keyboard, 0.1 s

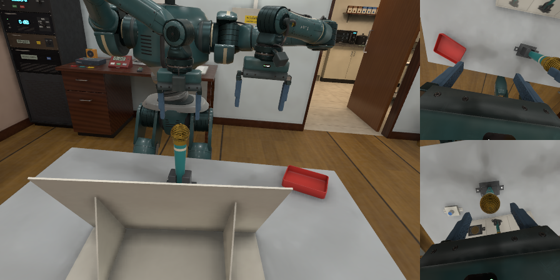R -70 249 644, 1 100 0, 100 -1 4, 85. L 147 209 653, -2 100 0, -100 -2 8, 110. Base. Camera 506, 2 45 89, 100 -5 0

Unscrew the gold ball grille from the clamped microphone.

R> f5 e9 x15
